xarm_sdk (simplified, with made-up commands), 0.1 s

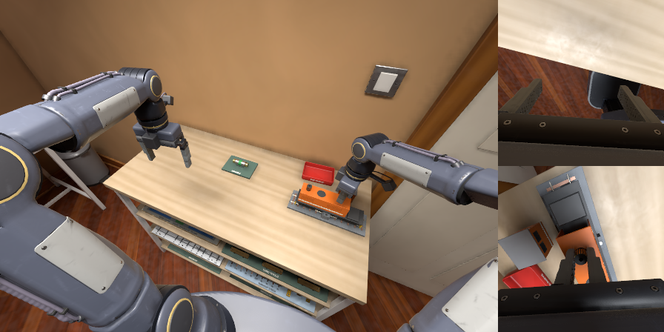R 516 -187 112, 0 0 -100, -89 45 0, 16. L 410 354 264, 0 0 -100, 0 -100 0, 110. Base. Camera 51 20 682, 67 17 -72, 25 -97 0
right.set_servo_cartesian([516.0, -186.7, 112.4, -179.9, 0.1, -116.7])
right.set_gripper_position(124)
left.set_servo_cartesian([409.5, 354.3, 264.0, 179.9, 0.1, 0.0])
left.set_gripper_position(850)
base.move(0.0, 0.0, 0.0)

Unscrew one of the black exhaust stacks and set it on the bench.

right.set_servo_cartesian([516.2, -187.7, 111.7, -180.0, 0.1, -85.8])
right.set_gripper_position(69)
left.set_servo_cartesian([409.4, 354.2, 264.0, 180.0, 0.1, 0.0])
